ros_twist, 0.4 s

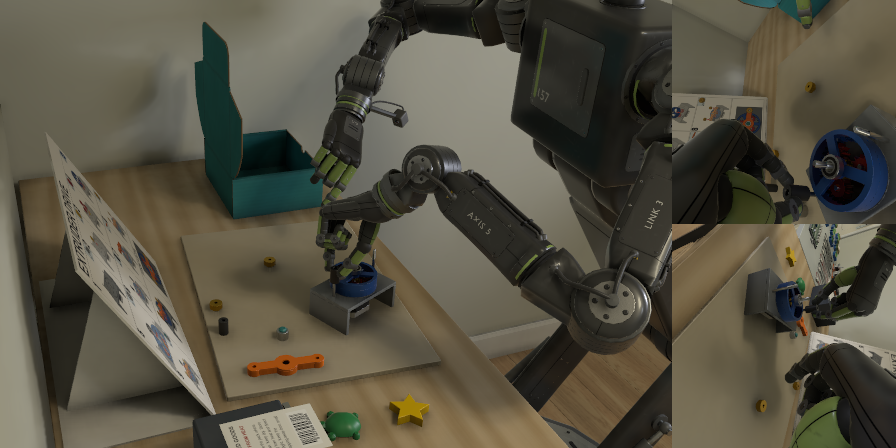R 426 -192 920, 54 -6 -84, 11 99 0, 57, tips 15 -2 124, 15 96 126, 6 43 74, -10 40 66, -21 39 59. L 476 46 910, 34 14 -93, -49 87 -4, 2, tips 15 -35 124, 16 -60 126, 7 -44 66, -10 -41 59, -22 -40 54. Base. Camera 826 994 1529, -30 -83 -48, -95 32 5

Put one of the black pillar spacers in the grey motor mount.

right_twist: {linear: {x: 0.000, y: 0.000, z: 0.000}, angular: {x: 0.00, y: 0.00, z: 0.00}}
right_gripper: {position: 0.057}
right_thumb: {thumb_x: 0.000, thumb_y: 0.000, thumb_z: 0.000}
right_index: {index_x: 0.000, index_y: 0.000, index_z: 0.000}
right_middle: {middle_x: 0.000, middle_y: 0.000, middle_z: 0.000}
right_ring: {ring_x: 0.000, ring_y: 0.000, ring_z: 0.000}
right_little: {little_x: 0.000, little_y: 0.000, little_z: 0.000}
left_twist: {linear: {x: -0.002, y: 0.000, z: -0.041}, angular: {x: 0.00, y: 0.00, z: 0.00}}
left_gripper: {position: 0.000}
left_thumb: {thumb_x: 0.000, thumb_y: 0.000, thumb_z: 0.000}
left_index: {index_x: 0.000, index_y: 0.000, index_z: 0.000}
left_middle: {middle_x: 0.000, middle_y: 0.000, middle_z: 0.000}
left_ring: {ring_x: 0.000, ring_y: 0.000, ring_z: 0.000}
left_little: {little_x: 0.000, little_y: 0.000, little_z: 0.000}
cmd_vel: {linear: {x: 0.000, y: 0.000}, angular: {z: 0.000}}
